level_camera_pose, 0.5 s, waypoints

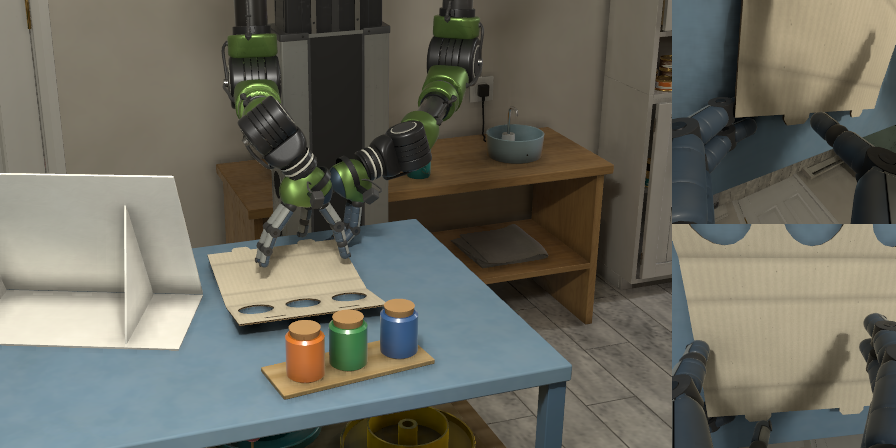R -63 758 1751, -5 99 -11, -93 -9 -35, 126, tips 0 -75 145, 12 74 147, -12 74 146. L -41 774 1868, -51 82 -25, -74 -57 -36, 46, tips 0 32 146, 12 -31 146, -12 -31 147. Base. Camera 807, 0 37 93, 100 1 0
R484689688495599489407491465126t500500500i500500500m500500500 L490694717449582475426443464046t500500500i500500500m500500500 B500500500

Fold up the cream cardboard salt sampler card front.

R484701687491600497407491465126 L490693717448582475426443464046
